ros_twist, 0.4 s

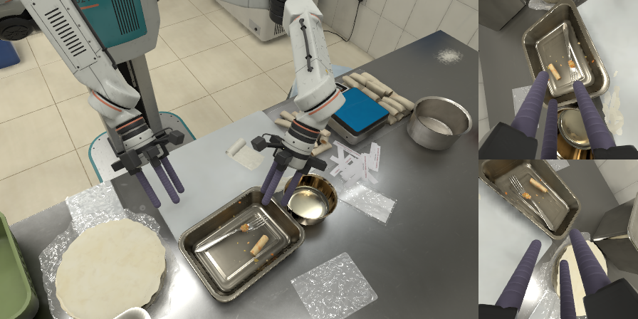R 678 -94 139, 70 8 -71, 70 8 71, 56. L 792 106 123, 21 -56 -80, -95 7 -30, 49. Camera 1086 -182 797, -50 33 -80, 54 84 1

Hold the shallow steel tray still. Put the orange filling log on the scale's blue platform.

right_twist: {linear: {x: 0.004, y: 0.010, z: -0.012}, angular: {x: -0.01, y: 0.00, z: -0.01}}
right_gripper: {position: 0.044}
left_twist: {linear: {x: 0.012, y: -0.011, z: -0.007}, angular: {x: 0.00, y: 0.00, z: 0.00}}
left_gripper: {position: 0.049}
